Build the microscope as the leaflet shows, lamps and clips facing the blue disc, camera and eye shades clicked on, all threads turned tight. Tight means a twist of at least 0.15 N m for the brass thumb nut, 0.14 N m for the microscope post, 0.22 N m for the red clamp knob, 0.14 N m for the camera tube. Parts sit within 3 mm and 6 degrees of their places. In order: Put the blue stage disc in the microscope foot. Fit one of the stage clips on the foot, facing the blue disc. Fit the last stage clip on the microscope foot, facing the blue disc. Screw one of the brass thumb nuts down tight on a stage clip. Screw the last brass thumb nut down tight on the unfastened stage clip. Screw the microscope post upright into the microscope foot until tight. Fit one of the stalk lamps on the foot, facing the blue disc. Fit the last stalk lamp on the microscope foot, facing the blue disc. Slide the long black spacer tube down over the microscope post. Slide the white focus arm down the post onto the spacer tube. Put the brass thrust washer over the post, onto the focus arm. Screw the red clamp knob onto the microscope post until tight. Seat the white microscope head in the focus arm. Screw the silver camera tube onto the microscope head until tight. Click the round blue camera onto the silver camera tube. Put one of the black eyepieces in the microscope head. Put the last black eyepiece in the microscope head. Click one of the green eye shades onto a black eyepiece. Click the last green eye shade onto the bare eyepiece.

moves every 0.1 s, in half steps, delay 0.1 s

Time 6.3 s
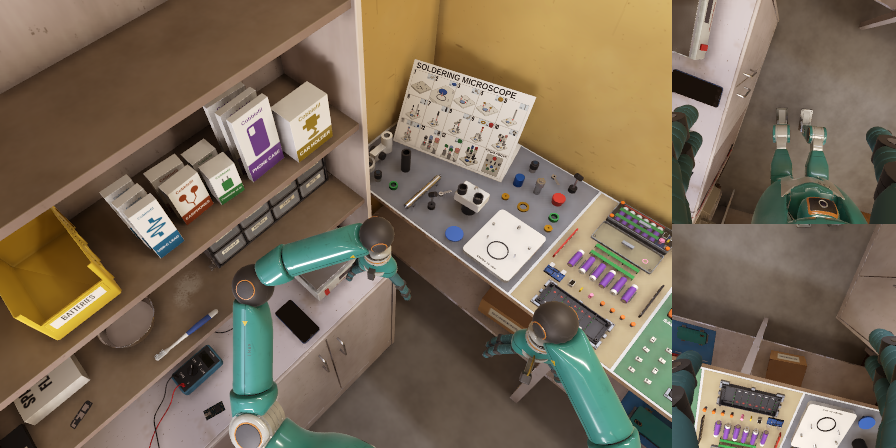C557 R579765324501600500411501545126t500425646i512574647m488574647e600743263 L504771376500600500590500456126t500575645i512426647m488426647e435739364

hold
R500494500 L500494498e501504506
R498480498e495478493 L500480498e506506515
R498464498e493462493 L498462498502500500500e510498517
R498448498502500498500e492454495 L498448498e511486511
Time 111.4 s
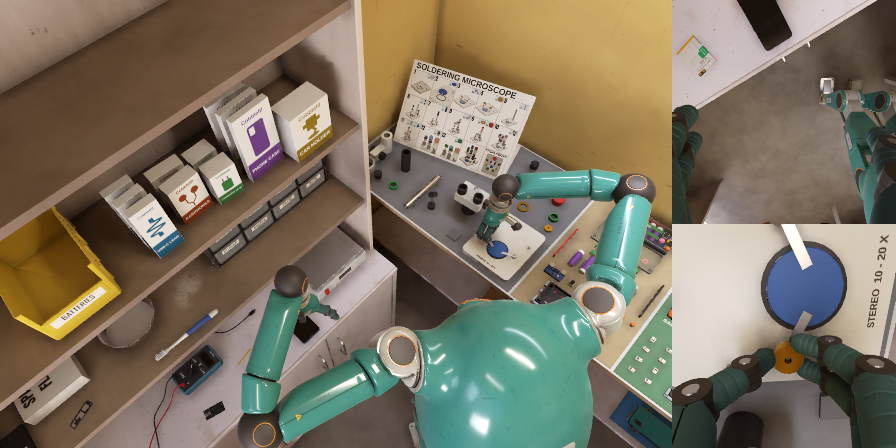C557 R594830446500600500428500430013t500485645i512514646m488517646e663756425 L457790362500600500598500520126t500575645i512426647m488426647e442754292

R498500502500484500500t500498500i500502500m500503500
R498500502500476500500t500497499i500503499m500504499
R498500502502462500500t500496500i500504500m500504500
R498498502502436500500t500495500i500505500
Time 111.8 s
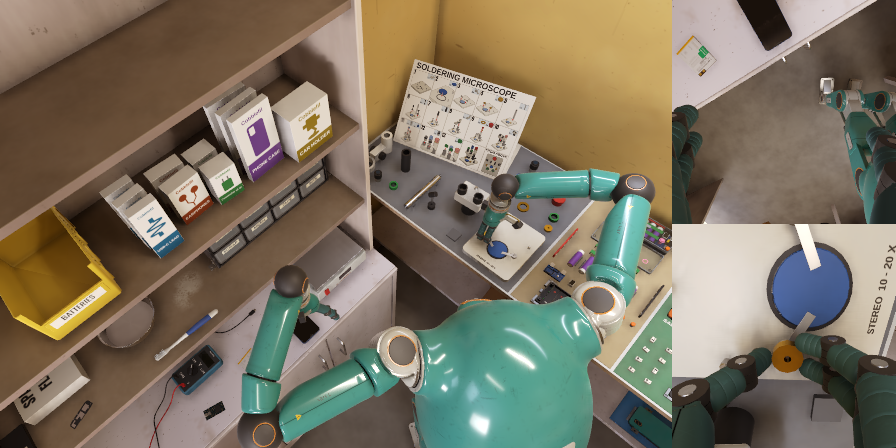C557 R593830446500600500437500422020t500482645i512517646m488520646e663757426 L457790362500600500598500520126t500575645i512426647m488426647e442754292

R496496500500412500500i500505500
R498496500500402502500i500503500e500500500
R498498500502400502500i500501501
R498500500502400500500
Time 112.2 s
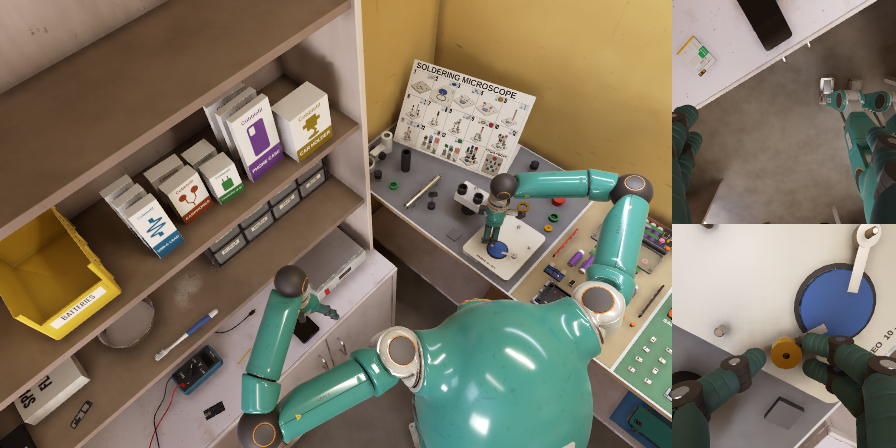C557 R593830446500600500491500400028t500477645i512522646m488522647e663757426 L457790362500600500598500520126t500575645i512426647m488426647e442754292

R498500500502406500500
R500500500500442500500
R502500500500478500500
hold
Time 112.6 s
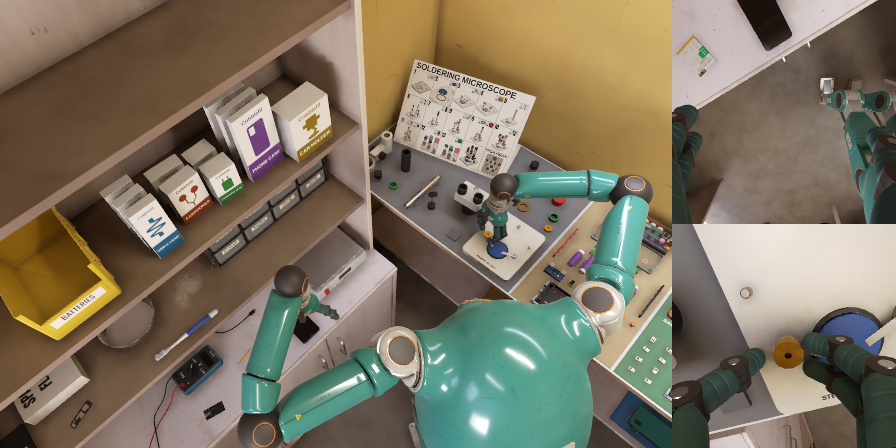C557 R592830446500600500551500414029t500477645i512522647m488522647e663758426 L457790362500600500598500520126t500575645i512426647m488426647e442754292

R500500500
Rt500504500i500495500m500496500
R500502498500502500500i500494500m500495500
R500502498500504500500t500504500i500494500m500495500
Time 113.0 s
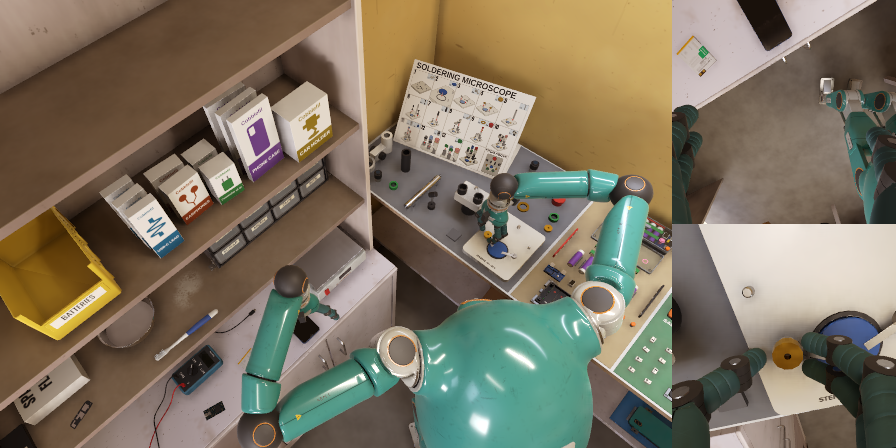C557 R592830446500600500552500415025t500478645i512520647m488521647e663758426 L457790362500600500598500520126t500575645i512426647m488426647e442754292

R502502500500508500500t500504500i500494500m500495500
R500502500500514500500t500504500i500499499m500495500e498492500
R500500500500524500500t500499500i500498499m500499500
R500500500500532500500t500510496i500491497m500492497
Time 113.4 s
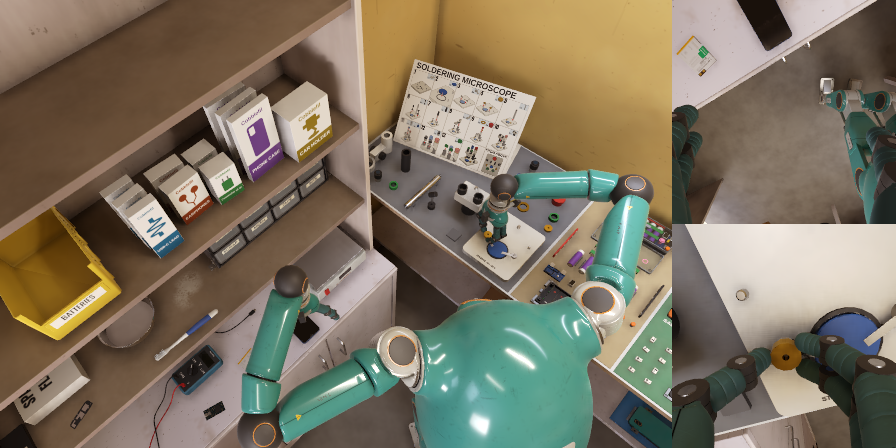C557 R593830446500600500545500411018t500482646i512517647m488517647e663758426 L457790362500600500598500520126t500575645i512426647m488426647e442754292

R500500500498538500500t500520490i500483493m500484493
R500500502498538500500t500527486i500478490m500479490
R500500500500538500500i500479491
R498498500500538500500
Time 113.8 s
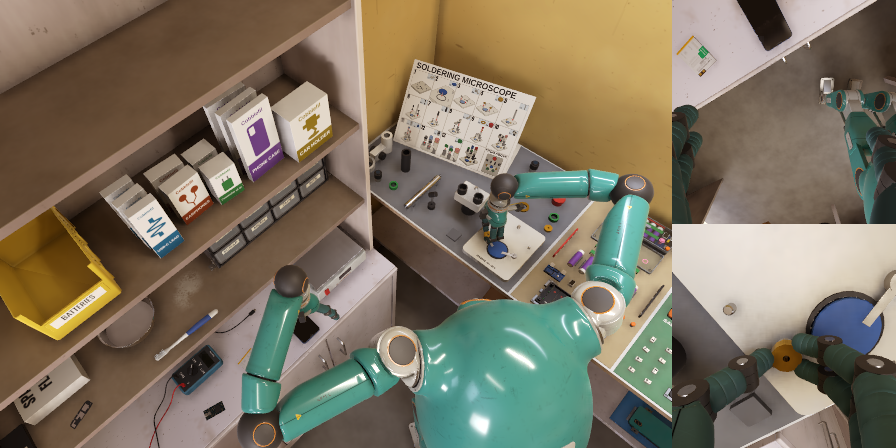C557 R593830446500600500519500402014t500484644i512514646m488515646e663758426 L457790362500600500598500520126t500575645i512426647m488426647e442754292

R498498500500540500500i500481492m500479491
R496498500500538500500i500482492
R496498500500528500500
R498500500500492500500i500484493m500477490
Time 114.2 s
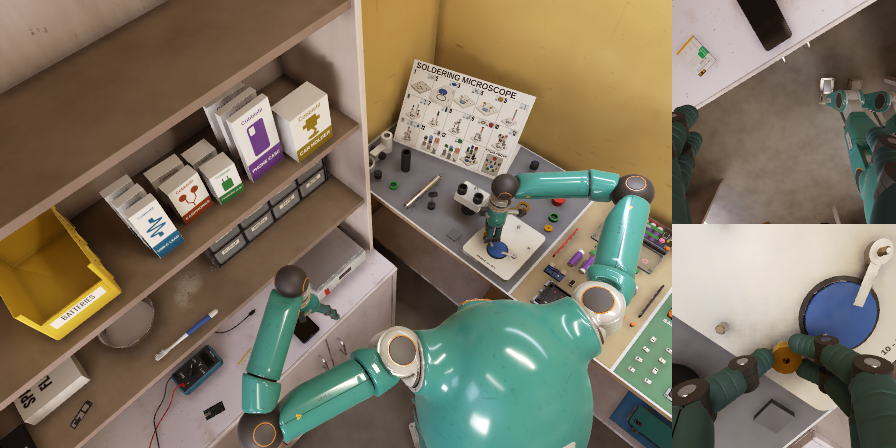C557 R593830446500600500492500400013t500484644i512511645m488516646e663758426 L458790362500600500598500520126t500575645i512426647m488426647e442754292

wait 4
Rt500517493i500490496m500484494
R498500500t500504499i500498499m500496499
Rt500499500i500501500m500501500
Rt500498500i500502500m500502500
Rt500497500i500503500m500503500
Rt500495500i500507500m500505500
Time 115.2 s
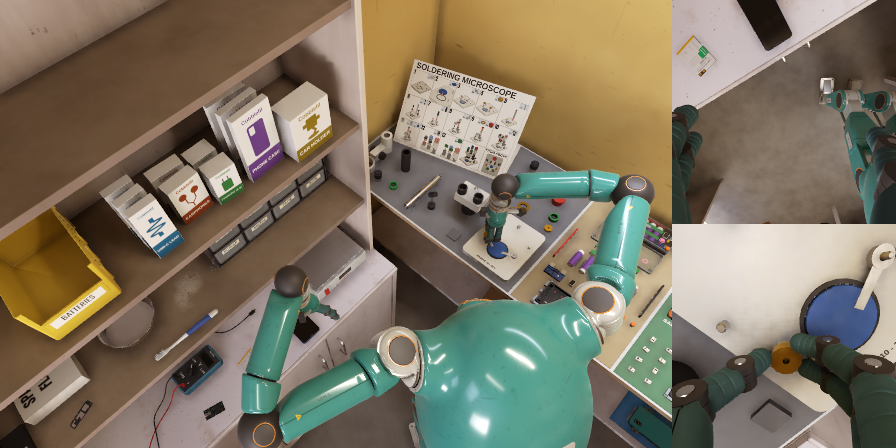C557 R594830446500600500498500400017t500481645i512513646m488518647e663758426 L457790362500600500598500520126t500575645i512426647m488426647e442754292

Rt500494500i500510500m500505500
Rt500497500i500510500
Ri500505501m500501500
hold
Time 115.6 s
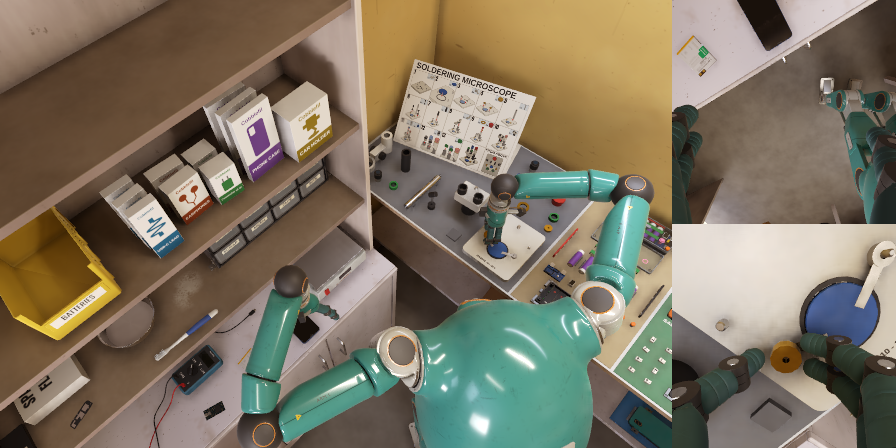C557 R593830446500600500498500400030t500476645i512522646m488523647e663758426 L457790362500600500598500520126t500575645i512426647m488426647e442754292

Rt500500501
Ri500499500
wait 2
R500494500
R502478500
R506464501500496500500
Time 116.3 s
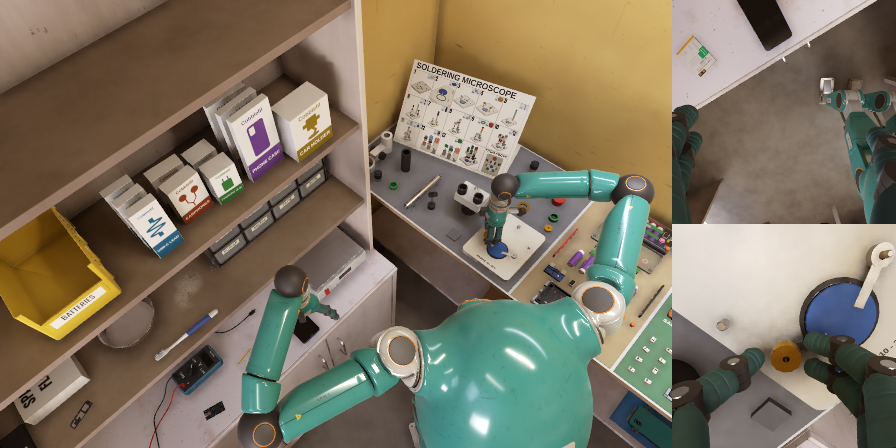C557 R593829446500600500498500400031t500476646i512524647m488523647e663758426 L457790362500600500598500520126t500575645i512426647m488426647e442754292

R522460504500490500500
R542466507500478500500
R563480511500458500500
R575492512502440500500
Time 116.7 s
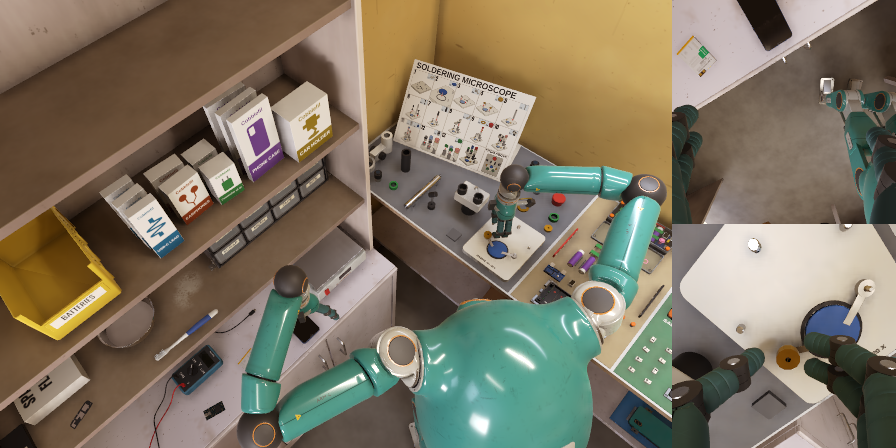C557 R600821447500600500510500401031t500476646i512524647m488523647e667754422 L457790362500600500598500520126t500575645i512426647m488426647e442754292

R577500512502430500500
R571504512502426500500e547496461
R569508512500426500500e540492462
R569508512500426500500
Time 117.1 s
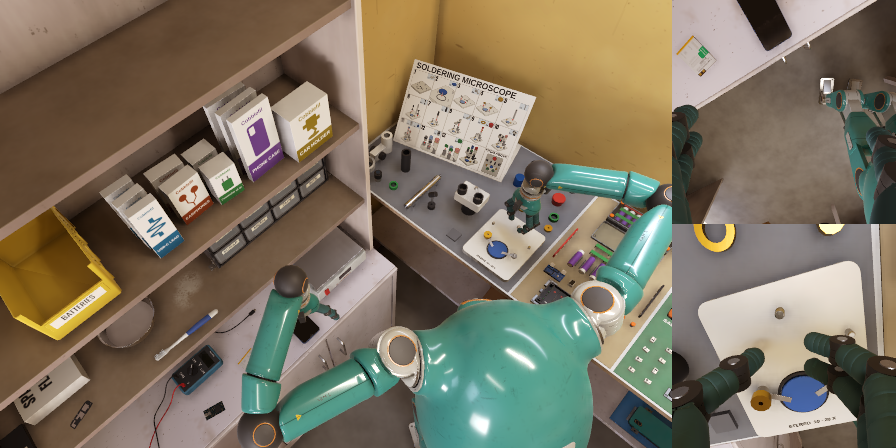C557 R616822449500600501558500419031t500476646i512524647m488523647e679754414 L457790362500600500598500520126t500575645i512426647m488426647e442753292

R571510512502424500500
R573510512502424500500
R573508512502430500500
R569508512500440500500
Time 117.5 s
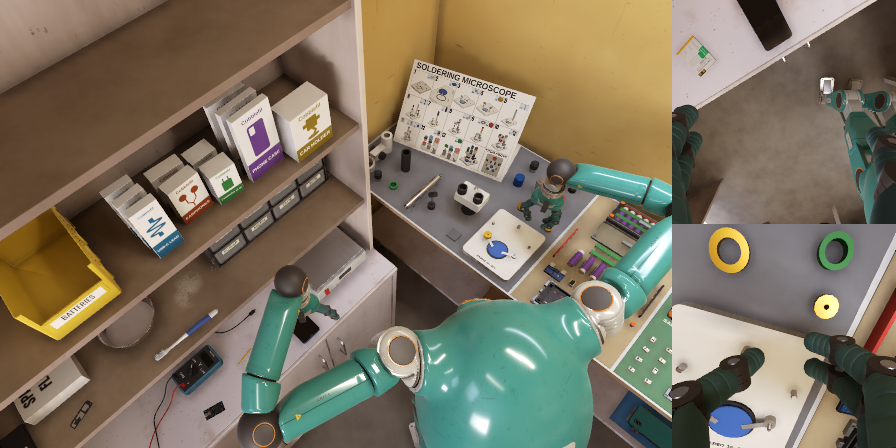C557 R631824452500600500592500461031t500476646i512524647m488523647e687753405 L457790362500600500598500520126t500575645i512426647m488426647e442753292

R557506510500454500500
R539506508500470500500
R520502504
R506500501
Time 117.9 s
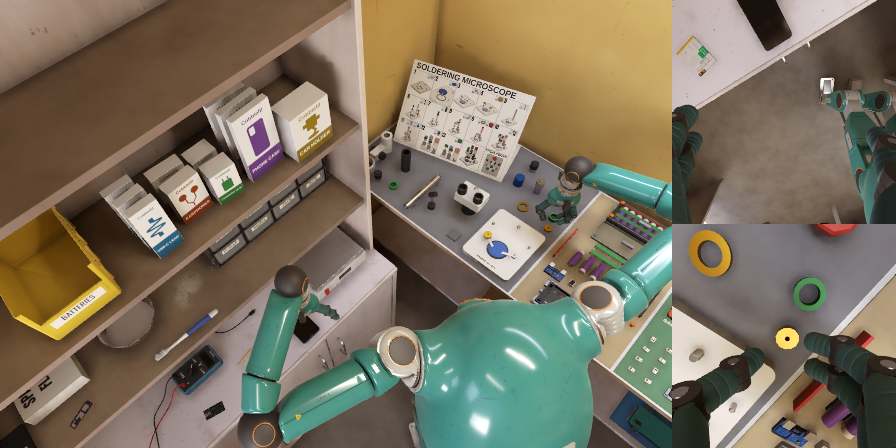C557 R642825453499600500600501490031t500476646i512524647m488523647e691753400 L457790362500600500598500520126t500575645i512426647m488426647e442753292

hold
hold
R498514498
R496528496502498498500
R496540496
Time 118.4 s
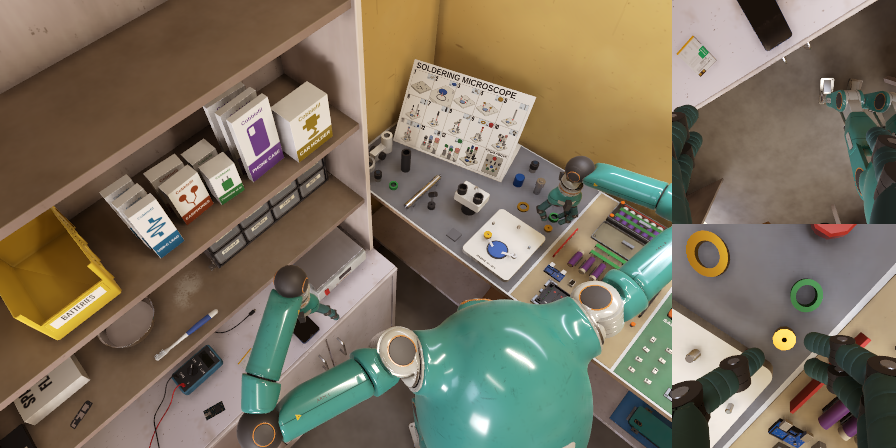C557 R642826453500600500600500490031t500476646i512524647m488523647e691753399 L457790362500600500598500520126t500575645i512426647m488426647e442753292

R498544496500500500500
R500540498
R500528500
R500514500
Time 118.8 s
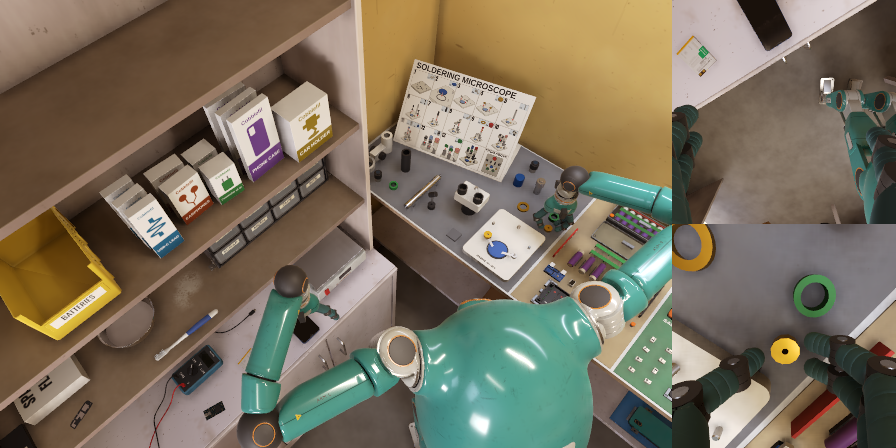C557 R642835453500600500600500491031t500476646i512524647m488523647e691756401 L457790362500600500598500520126t500575645i512426647m488426647e442753292

hold
hold
R500500500
Rt500505500i500495500m500495500
Rt500506500m500494500
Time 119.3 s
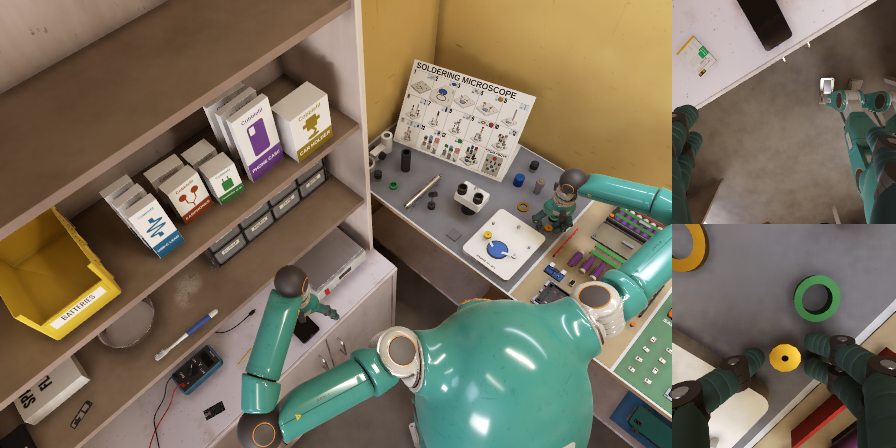C557 R642836453500600500600500491031t500476646i512524647m488523647e691756401 L457790362500600500598500520126t500575645i512426647m488426647e442753292

Rt500506500i500495500m500494500
Rt500506500i500495500m500494500
Rt500506500i500495500m500494500
Rt500500499i500495500m500499500
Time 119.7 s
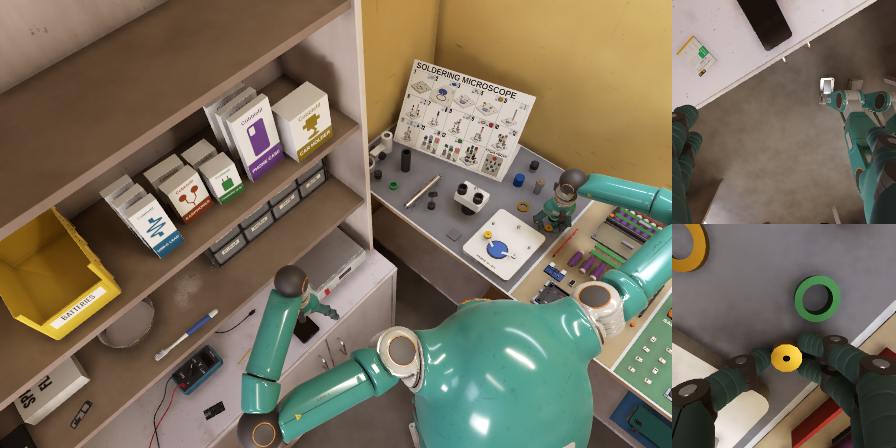C557 R642836453500600500600500491019t500482646i512518647m488518647e691756401 L457790362500600500598500520126t500575645i512426647m488426647e442753292

Rt500505498i500497499m500496498
Rt500511495i500493497m500491496
Rt500518493i500490496m500487495
Rt500518492i500488495m500487495
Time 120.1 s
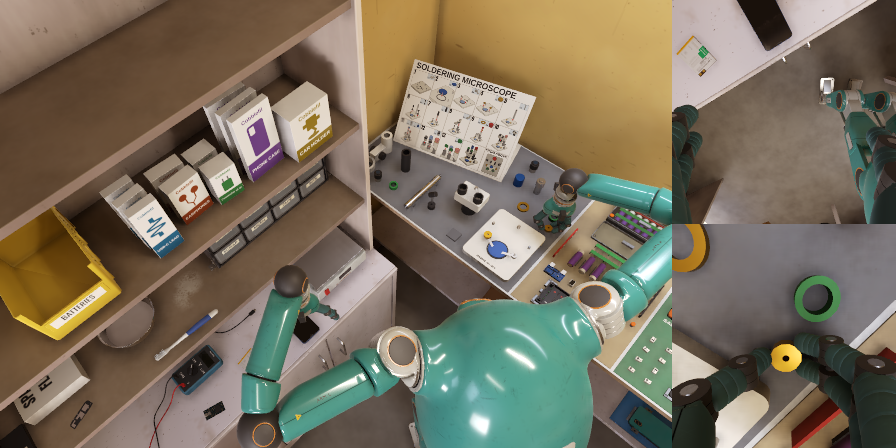C557 R642836453500600500600500491016t500483646i512516647m488516647e691756401 L457790362500600500598500520126t500575645i512426647m488426647e442753292

Rt500517493
Rt500514494i500490496m500488496
Rt500512496i500492497m500490497
hold
